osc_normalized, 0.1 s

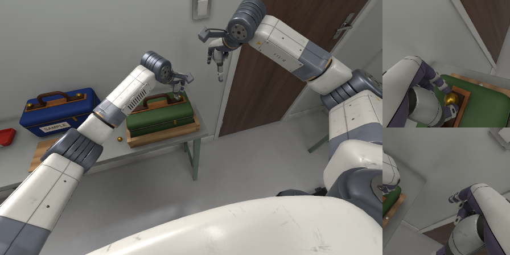R 598 -266 284, 0 0 -100, 100 0 0, 72, tips 15 -12 123, 16 105 124, 6 44 74, -10 40 66, -22 39 60. L 630 -129 164, -1 0 -100, -76 65 0, 8, tips 15 -30 124, 15 -61 125, 6 -45 63, -10 -43 56, -22 -42 51. Base. Camera 120 -22 632, 56 -18 -81, -30 -95 0

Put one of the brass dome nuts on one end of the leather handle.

[0.000, 0.000, 0.000, 0.000, 0.000, 0.000, -0.49, 0.000, 0.000, 0.000, 0.000, 0.000, 0.000, 0.000, 0.000, 0.000, 0.000, 0.000, 0.000, 0.000, 0.000, 0.000, 0.002, -0.003, -0.007, 0.000, 0.000, 0.000, 1.00, 0.000, 0.000, 0.000, 0.000, 0.000, 0.000, 0.000, 0.000, 0.000, 0.000, 0.000, 0.000, 0.000, 0.000, 0.000, 0.000, 0.000, 0.000]
